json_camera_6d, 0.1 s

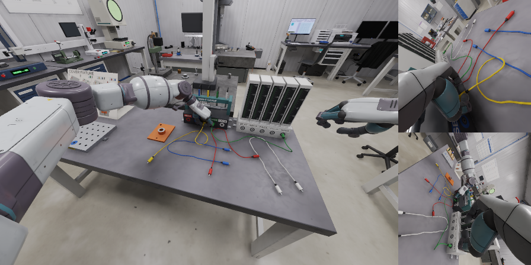R 430 -14 431, 12 31 94, -85 -46 26, 9, tips 24 37 133, 26 79 135, 8 54 93. L 30 -48 836, 11 58 81, -92 -26 31, 0, tips 29 -46 133, 28 -72 135, 9 -56 78. Base. Camera 534, 0 -76 -65
{"right": {"position": [0.430, -0.014, 0.431], "rotation": [-0.513, 0.833, -0.206, -0.849, -0.459, 0.261], "gripper": 0.009, "thumb": [0.024, 0.037, 0.133], "index": [0.026, 0.079, 0.135], "middle": [0.008, 0.054, 0.093]}, "left": {"position": [0.030, -0.048, 0.836], "rotation": [-0.386, 0.773, -0.503, -0.916, -0.256, 0.310], "gripper": 0.000, "thumb": [0.029, -0.046, 0.133], "index": [0.028, -0.072, 0.135], "middle": [0.009, -0.056, 0.078]}, "base": [0.000, 0.000, 0.000]}

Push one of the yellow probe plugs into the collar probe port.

{"right": {"position": [0.431, -0.014, 0.432], "rotation": [-0.513, 0.833, -0.207, -0.849, -0.459, 0.261], "gripper": 0.009, "thumb": [0.024, 0.037, 0.134], "index": [0.027, 0.079, 0.136], "middle": [0.008, 0.054, 0.093]}, "left": {"position": [0.031, -0.058, 0.838], "rotation": [-0.406, 0.786, -0.466, -0.905, -0.276, 0.324], "gripper": 0.000, "thumb": [0.029, -0.069, 0.119], "index": [0.032, -0.049, 0.119], "middle": [0.009, -0.056, 0.077]}, "base": [0.000, 0.000, 0.000]}
